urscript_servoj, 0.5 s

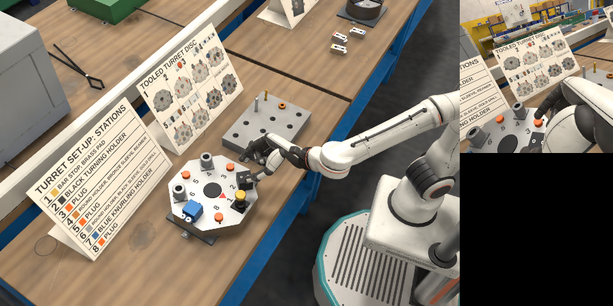R joints -40 -8 122 -81 52 142, 600 252 157, 62 44 -65, 56 -83 -1, 37, tips 21 26 177, 21 108 178, 9 62 105, -14 57 93, -30 56 85. Torso joints 343. Base. Camera 329 1000 1223, 25 -57 -78, -92 -40 -1
servoj([-0.6894, -0.1466, 2.1213, -1.4174, 0.9040, 2.4714])
rq_move(185)
set_thumb([0.021, 0.026, 0.177])
set_index([0.021, 0.108, 0.178])
set_middle([0.009, 0.062, 0.105])
set_ring([-0.014, 0.057, 0.093])
set_little([-0.030, 0.056, 0.085])
set_torso([0.343])
set_base([0.000, 0.000, 0.0000])

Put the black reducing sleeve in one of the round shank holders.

servoj([-0.6894, -0.1467, 2.1216, -1.4179, 0.9037, 2.4725])
rq_move(70)
set_thumb([0.021, -0.015, 0.176])
set_index([0.021, 0.148, 0.176])
